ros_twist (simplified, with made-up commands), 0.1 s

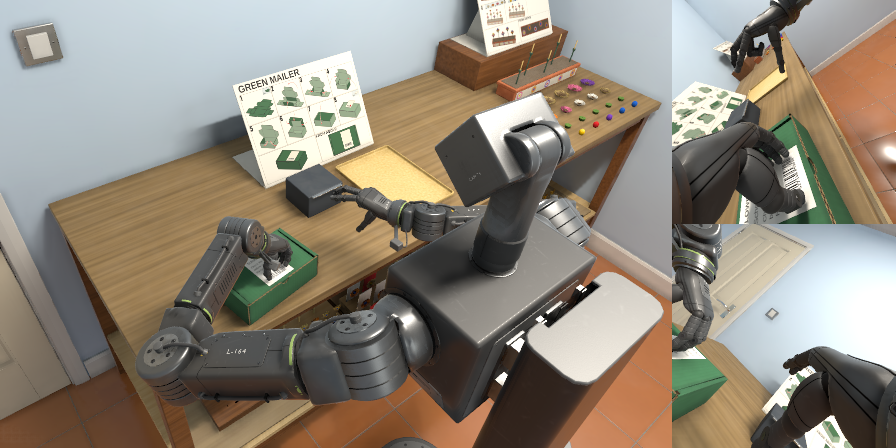R 497 -118 952, 66 26 -71, 66 26 71, 81, tips 13 -10 103, 20 89 104, 6 90 105, -8 34 55, -18 32 50. L 493 85 885, 1 0 -100, -34 94 0, 41, tips 12 -12 104, 18 -67 105, 3 -66 106, -10 -67 102, -23 -69 92. Base. Camera -204 517 1770, 56 -48 -67, -61 -79 5

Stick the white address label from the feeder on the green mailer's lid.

right_twist: {linear: {x: 0.000, y: 0.000, z: 0.000}, angular: {x: 0.00, y: 0.00, z: 0.00}}
right_gripper: {position: 0.081}
right_thumb: {thumb_x: 0.000, thumb_y: 0.000, thumb_z: 0.000}
right_index: {index_x: 0.000, index_y: 0.000, index_z: 0.000}
right_middle: {middle_x: 0.000, middle_y: 0.000, middle_z: 0.000}
right_ring: {ring_x: 0.000, ring_y: 0.000, ring_z: 0.000}
right_little: {little_x: 0.000, little_y: 0.000, little_z: 0.000}
left_twist: {linear: {x: 0.000, y: 0.000, z: 0.000}, angular: {x: 0.00, y: 0.00, z: 0.00}}
left_gripper: {position: 0.042}
left_thumb: {thumb_x: 0.000, thumb_y: 0.000, thumb_z: 0.000}
left_index: {index_x: 0.000, index_y: 0.000, index_z: 0.000}
left_middle: {middle_x: 0.000, middle_y: 0.000, middle_z: 0.000}
left_ring: {ring_x: 0.000, ring_y: 0.000, ring_z: 0.000}
left_little: {little_x: 0.000, little_y: 0.000, little_z: 0.000}
cmd_vel: {linear: {x: 0.000, y: 0.000}, angular: {z: 0.00}}
